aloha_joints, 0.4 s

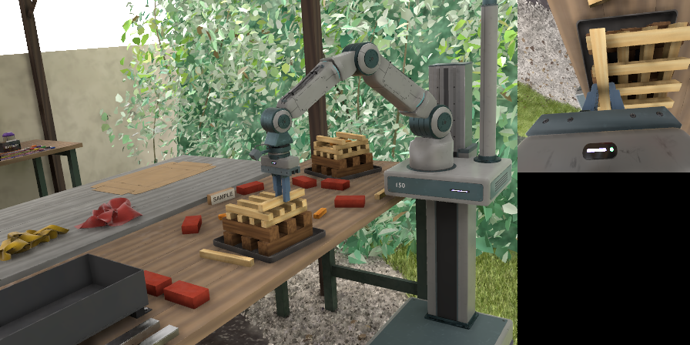R joints 22 47 2 73 -2 61 -12, 644 -222 151, -1 -1 -100, -13 -99 1, 19. Torso joints 548. Base. Camera 1814 643 585, -76 -61 -24, -61 79 -9
[0.381, 0.812, 0.036, 1.268, -0.039, 1.069, -0.208, 0.17, 0.548, 0.000, 0.000, 0.000]

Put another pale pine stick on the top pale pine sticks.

[0.381, 0.823, 0.036, 1.274, -0.040, 1.052, -0.210, 0.31, 0.548, 0.000, 0.000, 0.001]
